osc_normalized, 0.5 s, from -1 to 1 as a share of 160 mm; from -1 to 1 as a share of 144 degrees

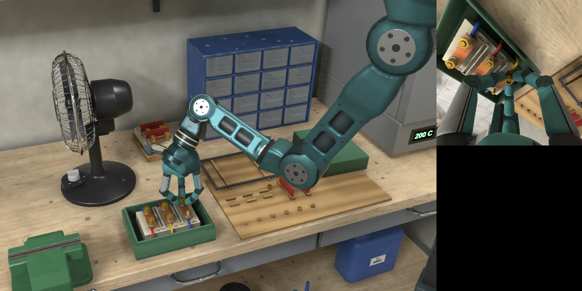R 504 88 76, 0 -1 -100, -32 -95 1, 16, tips 0 -17 152, 14 8 152, -13 8 153. Base. Camera -112 836 833, 48 -70 -53, -82 -57 2

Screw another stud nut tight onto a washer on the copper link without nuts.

[-0.005, 0.002, 0.000, 0.002, 0.001, 0.094, 1.00, 0.000, 0.027, -0.010, -0.031, -0.022, -0.014, 0.026, -0.015, -0.018, 0.000, 0.000, 0.000]
